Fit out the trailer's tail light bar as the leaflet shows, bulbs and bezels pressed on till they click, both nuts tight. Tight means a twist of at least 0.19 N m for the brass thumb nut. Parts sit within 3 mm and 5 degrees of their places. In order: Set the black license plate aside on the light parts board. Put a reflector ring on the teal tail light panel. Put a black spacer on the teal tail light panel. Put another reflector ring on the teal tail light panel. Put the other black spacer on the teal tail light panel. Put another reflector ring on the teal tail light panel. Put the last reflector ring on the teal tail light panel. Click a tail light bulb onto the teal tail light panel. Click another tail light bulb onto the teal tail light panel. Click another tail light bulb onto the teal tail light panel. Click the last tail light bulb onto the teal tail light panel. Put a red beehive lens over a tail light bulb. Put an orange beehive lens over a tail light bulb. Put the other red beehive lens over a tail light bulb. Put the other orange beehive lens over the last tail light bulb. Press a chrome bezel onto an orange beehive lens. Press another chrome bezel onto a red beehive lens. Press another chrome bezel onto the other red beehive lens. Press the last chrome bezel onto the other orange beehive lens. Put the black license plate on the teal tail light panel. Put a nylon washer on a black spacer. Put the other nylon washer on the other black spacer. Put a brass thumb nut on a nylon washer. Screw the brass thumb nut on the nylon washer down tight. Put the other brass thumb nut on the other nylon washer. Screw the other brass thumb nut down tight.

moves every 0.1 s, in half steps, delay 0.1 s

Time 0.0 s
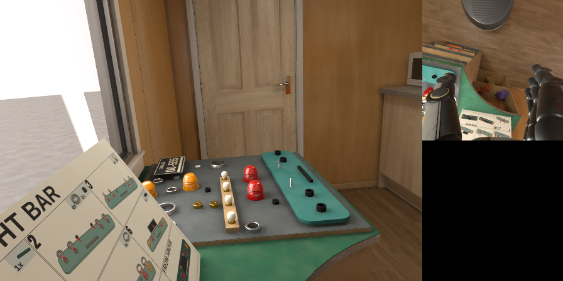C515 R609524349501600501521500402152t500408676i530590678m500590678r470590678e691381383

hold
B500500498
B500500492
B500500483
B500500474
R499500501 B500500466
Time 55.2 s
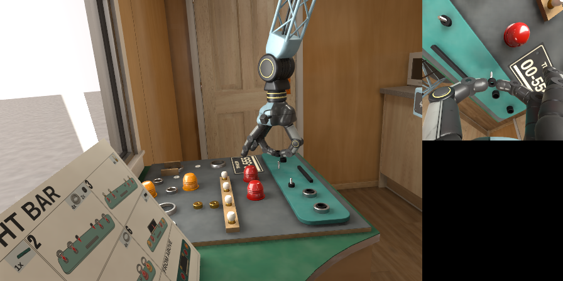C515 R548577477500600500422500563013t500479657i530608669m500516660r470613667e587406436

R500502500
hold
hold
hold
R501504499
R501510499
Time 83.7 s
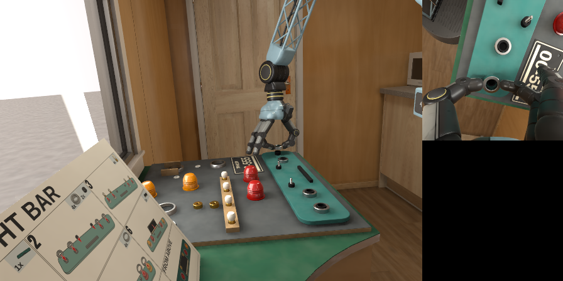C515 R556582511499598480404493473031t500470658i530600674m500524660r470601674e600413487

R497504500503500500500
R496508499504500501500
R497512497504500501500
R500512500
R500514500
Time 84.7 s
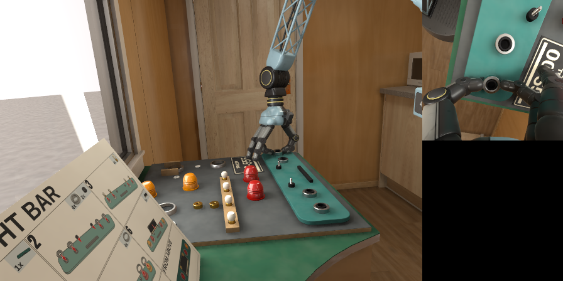C515 R555587511498598482404493473031t500470658i530600674m500524660r470601674e598416489

Rt500502500m500496498
Rt500501500m500498500
Rt500499500m500501500
hold
Rt500499500m500501500
Rt500498500m500501500
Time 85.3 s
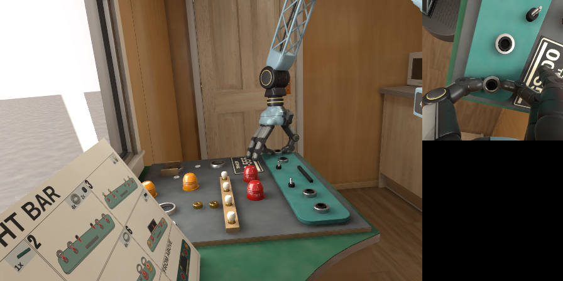C515 R555587511498598482404493473033t500469657i530600674m500526661r470601674e598416489

Rt500496500m500503500
Rt500493501i500508495m500507499r500508495
Rt500492501i500515491r500516490
Ri500516490r500516489
Rt500495501i500514490r500515489
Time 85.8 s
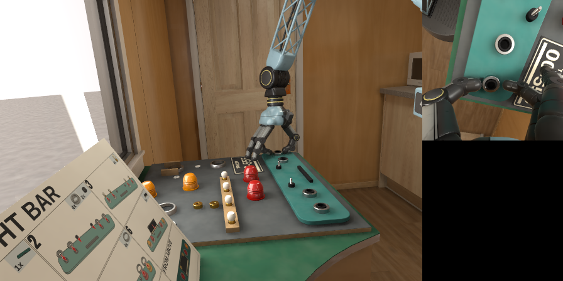C515 R555587511498598482404493473043t500465657i530607670m500531660r470607670e598416489

Ri500511492r500510492
R500500500r500507494
R500492500503500494500i500505496
R499480499504500490500r500502498
R492462489503498492500t500502500
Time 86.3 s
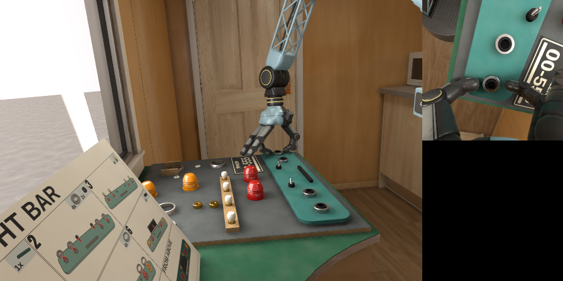C515 R555586511499598483404495473048t500461658i530624658m500533660r470623658e597416487

R489452477501496496500t500504500m500499500
R475452454503494500500t500507500m500495500
R460462430506492500500
R448474411506492500500m500495500
R445484403504492499500t500503500m500496501
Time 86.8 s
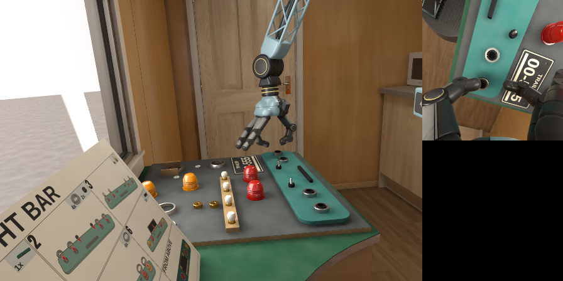C515 R550576502503599486405498469040t500466658i530625657m500529660r470624657e597409474

R444492401504492499500t500506500e470494426
R443496400506490500500t500505499i500499501m500494498r500498502e469498427
R443500400504490501500t500501500i500500499m500499500r500501500e473500432
R444500401504492501500
R445500403504492501500t500501500m500502501
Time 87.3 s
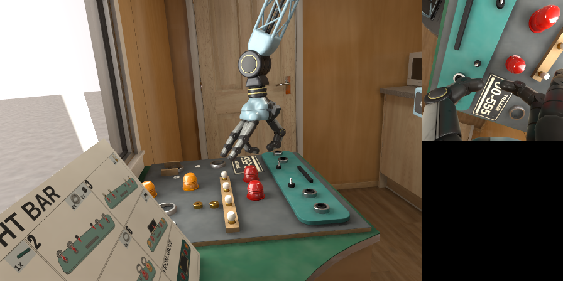C515 R535573476504600491408500462029t500471658i530624658m500523659r470624658e590407455

R444498398506492503500i500503497
R444500401504492504500i500503497
R444500401504492504500i500503497
R444500401503490503500
R445500400503490503500i500503497
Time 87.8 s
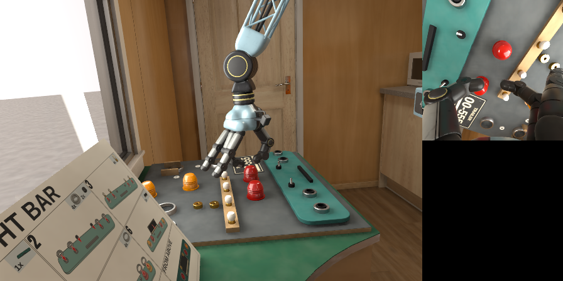C515 R521573451502600496411500455030t500472658i530619662m500525660r470625657e584409438

R445502403506492503500i500506495
R445506406506492503500
R453510420503494503500i500504497
R467516443i500503497
R484518471e486516477
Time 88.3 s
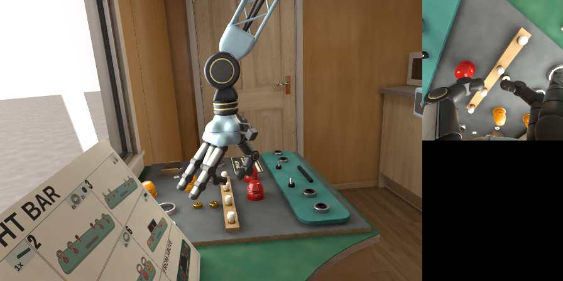C515 R507575426501600500414501449030t500472658i530623658m500525660r470625657e578415422

R496520490
hold
R501504501
hold
hold
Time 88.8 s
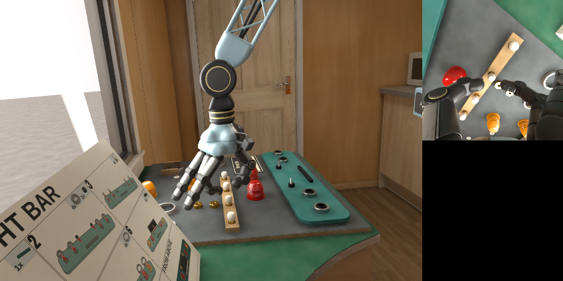C515 R504578422500600500414500449030t500472658i530625657m500525660r470625657e576418419

hold
hold
R500512503
R499524504
R499532504500498500500
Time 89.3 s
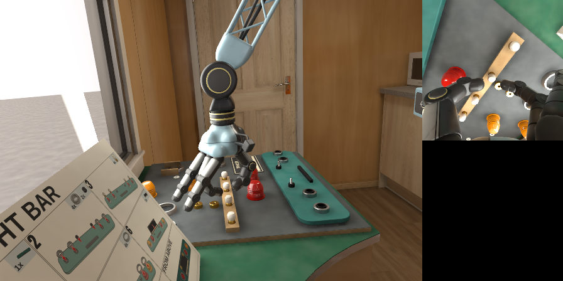C515 R505580422500600500414500449030t500472658i530625657m500525660r470625657e575418419

R499530501t500502500m500498500
R500522500t500505500m500495500
R501514501m500495500
R501506501t500504500m500495500
Rt500503500m500495500
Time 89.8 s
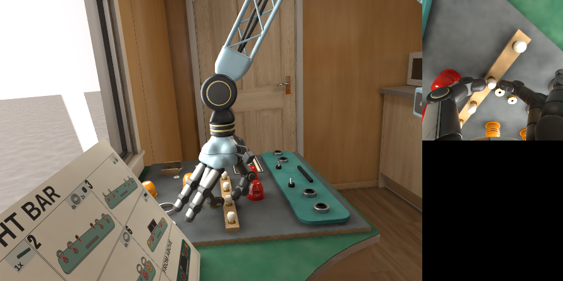C515 R504586422500600500415500448022t500476658i530625657m500521660r470625657e572422419

Rt500503500m500495500
Rt500503500m500495500
Rt500499499m500499499
Rt500505496i500496503m500490494r500497502
Rt500511493i500493506m500481488r500494505
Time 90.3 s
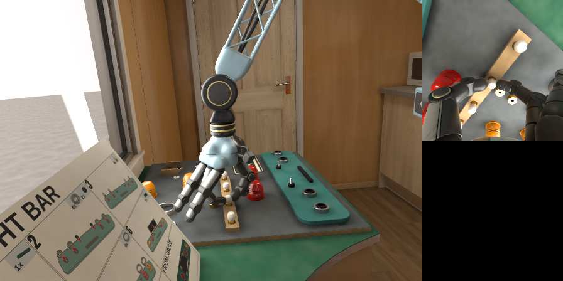C515 R504586422500600500415500448016t500477658i530625657m500517660r470625657e572422419

R500494500t500515492i500493506m500476485r500493506
R500486500i500492506m500478486r500492506
R501472501t500516493i500492506m500477487r500492506
R506462500i500492506r500492506
R526460492i500492505m500477486r500492505
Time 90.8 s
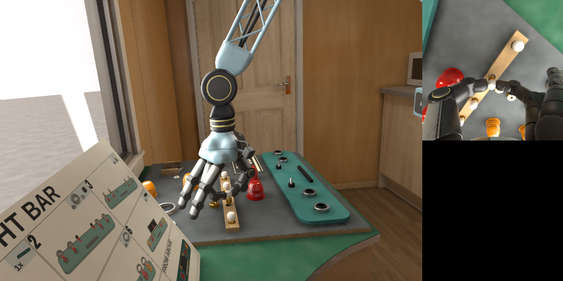C515 R504582423500600500415500448012t500480657i530613666m500515659r470614665e573420419

R551464481i500492505m500476485r500492505
R576476472t500514492i500492505r500492505
R588488468i500492505r500492505
R594498468i500492504r500492505
R597500468
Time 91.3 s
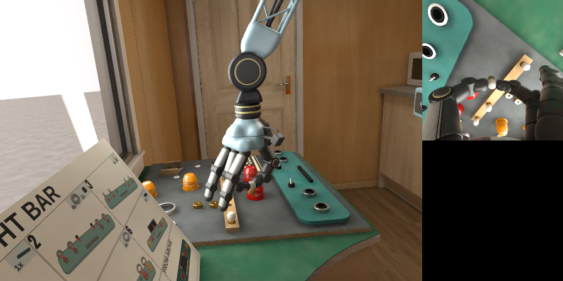C515 R524576416499600500415499448012t500480657i530600674m500515659r470601674e586408416

R597500468
R597500468i500497501r500499500
R595500466
R593500469
R580500473r500498500
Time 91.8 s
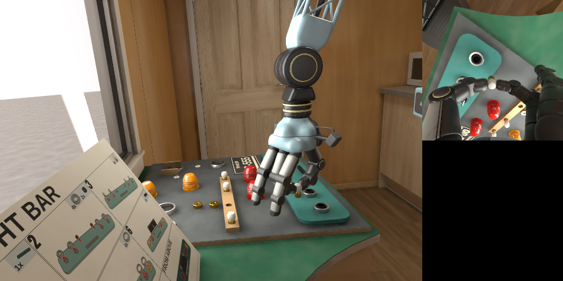C515 R547576408499600500415499448012t500480657i530595676m500515659r470598675e595402413

R558500480
R531508489r500497501
R510512496
R501510499
R500504500
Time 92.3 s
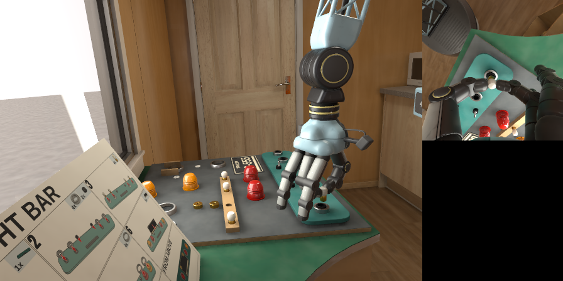C515 R557577405500600500415500448012t500480657i530595676m500515659r470594676e599400410

hold
hold
hold
R500504506494500506500
R500510511488500511500e491498548
R500516514488502511500e485504551
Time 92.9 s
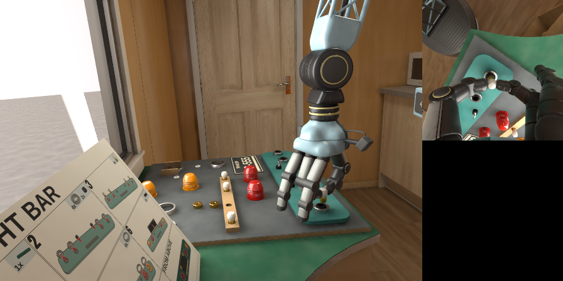C515 R557578404499600499415498448012t500480657i530595676m500515659r470594676e598400412

R500518506493502507500e479508542
R500518500496500504500e480510525
R501514501e484508512
R501514501e484510507
R500514500e484510504
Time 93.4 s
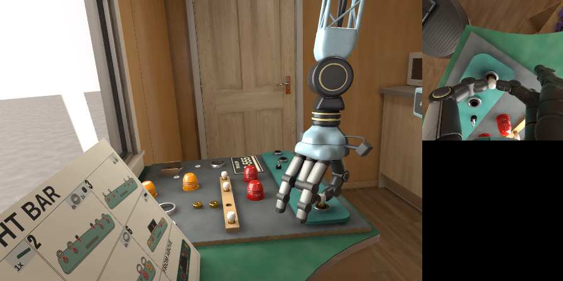C515 R557582406493599492415490448012t500480657i530595676m500515659r470594676e593402420

R500516500e484512504
R501518501e482514504
R501518501e483514503
Re487510501
R501506501
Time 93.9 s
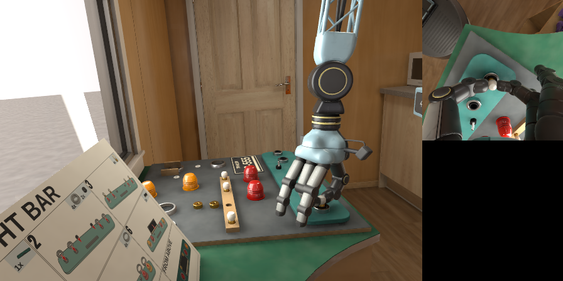C515 R557584406492599492415489448011t500481654i530595676m500516657r470594676e592403420

R501498501e504498501
R501492501e507494502
R501490501e510492502
R501490501e508494500
Re507494499
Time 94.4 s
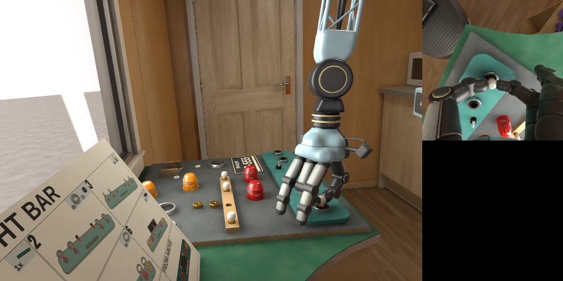C515 R557583406493599492415490448012t500480657i530595676m500516659r470594676e593402420

hold
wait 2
R500496500t500508496m500487493
Rt500500499m500499500
R500498500t500499500m500501500
R500500500501500499500
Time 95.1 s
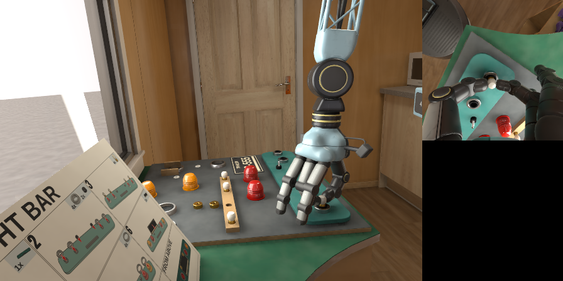C515 R557583406493599492415490449014t500479658i530595676m500516661r470594676e593402420

R500496500506500494500t500500499m500500499e508498470
R499490499510500490500t500499499m500500499e515498449
R497482497513500488500t500495499i500502499m500504499r500502499e518496441
R489472497t500492501i500515492m500508500r500515492e523490458
R473466498504500496500t500498501i500517491m500503500r500520489e523488481
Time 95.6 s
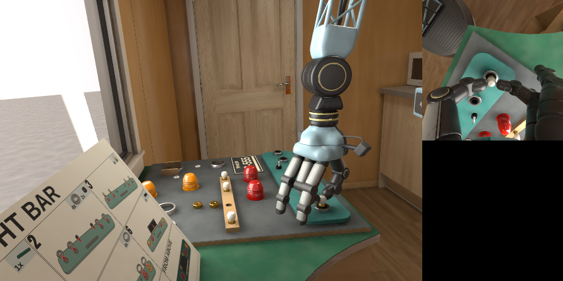C515 R557581406498600498415498448018t500477657i530595676m500518660r470594676e596402412

R446472496t500498501i500516490m500504500r500517490
R419484494t500499500i500515489m500503500r500515490
R403494491t500499500i500513490r500512491
R397496491i500509493r500509493
R397498491i500505496
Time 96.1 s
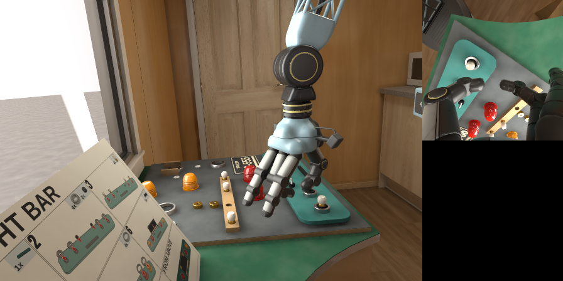C515 R538575404500600500414500448030t500472657i530621660m500525660r470621660e593405409

R394500491r500502498
R394502491
R398502492i500501499
R417506494r500503497
R439510495
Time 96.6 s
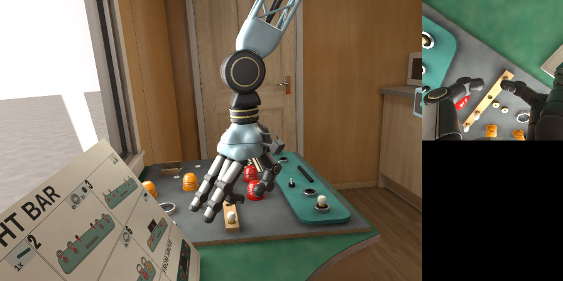C515 R513575402501600500414501448030t500472658i530624657m500525660r470622660e583413408

R466514497
R489516500
R500512500
hold
hold
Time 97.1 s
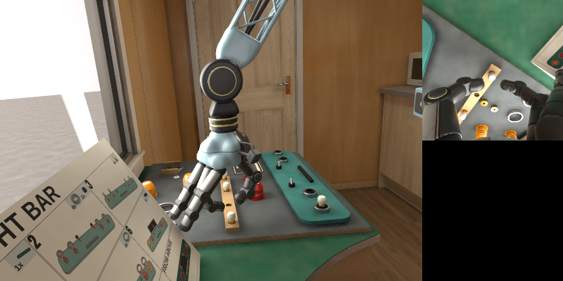C515 R505578401500600500414501448030t500472658i530624657m500525660r470622660e577419407

hold
hold
R500512503
R500524503
R499532501
